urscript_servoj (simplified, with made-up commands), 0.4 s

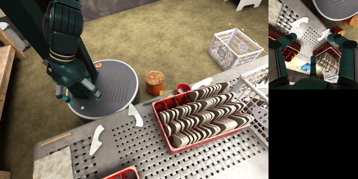R joints 71 1 81 -34 -69 -100, 145 -319 294, 10 1 -99, 77 63 8, 93, tips 0 -59 153, 45 26 153, -45 26 153. Torso joints 654. Camera 396 -575 697, -16 56 -81, 99 13 -10
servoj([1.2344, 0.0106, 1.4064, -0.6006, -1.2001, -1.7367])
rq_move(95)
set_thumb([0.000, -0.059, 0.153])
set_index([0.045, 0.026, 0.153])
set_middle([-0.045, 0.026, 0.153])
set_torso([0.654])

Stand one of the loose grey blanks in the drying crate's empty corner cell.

servoj([1.4772, 0.1154, 1.2663, -0.4065, -0.8615, -2.2406])
rq_move(139)
set_thumb([0.000, -0.046, 0.153])
set_index([0.034, 0.020, 0.153])
set_middle([-0.034, 0.020, 0.153])
